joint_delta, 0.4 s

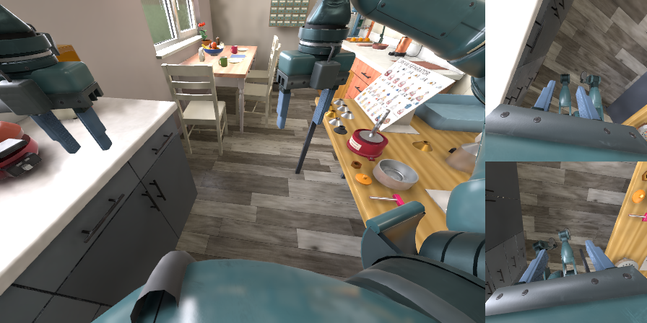R joints 120 59 -89 115 117 -108 69, 357 -247 1122, -1 0 -100, -15 -99 0, 73. L joints 125 37 -100 101 119 -97 53, 416 149 1120, 0 1 -100, -16 -99 -1, 41. Torso joints 365. Base. Head -20 44. Camera 105 -27 1298, 68 -25 -69, -34 -94 0

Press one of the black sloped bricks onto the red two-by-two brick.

R499501499498499500497500 L499497500497500500500500 B558479465
